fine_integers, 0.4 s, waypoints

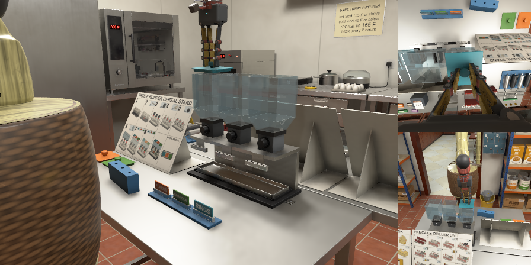R 739 -44 413, 4 4 -100, 25 97 5, 26. Base. Camera -208 -598 435, 81 53 -24, 54 -84 -2
73899,-4389,41320,3861,30822,693,2575,0,0,0

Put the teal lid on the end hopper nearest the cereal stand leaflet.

73641,-4510,40618,3866,30813,690,1665,0,-8,0
